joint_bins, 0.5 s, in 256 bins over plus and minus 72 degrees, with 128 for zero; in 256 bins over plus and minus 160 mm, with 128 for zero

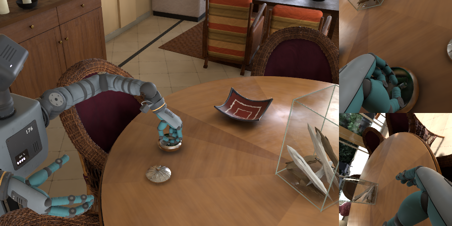R joints 79 77 -41 123 -95 54 -52, 460 -164 298, 43 90 -8, 83 -42 -37, 96, tips 15 -12 123, 21 106 124, 4 106 125, -13 107 122, -28 104 102. L joints 44 82 -34 104 76 -68 33, 451 370 22, -3 -13 -99, -98 -18 5, 0, tips 17 -34 107, 19 -55 109, 7 -44 66, -10 -41 59, -21 -41 54. Torso joints 513. Camera 882 -593 846, -34 76 -55, 91 42 1

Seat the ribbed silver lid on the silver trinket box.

128 128 128 128 128 128 128 255 128 128 128 128 128 128 128 128 128 128 128 128 128 128 128 128 128 128 128 128 128 128 20 128 130 128 127 123 127 127 128 135 127 128 133 128 129 131 128
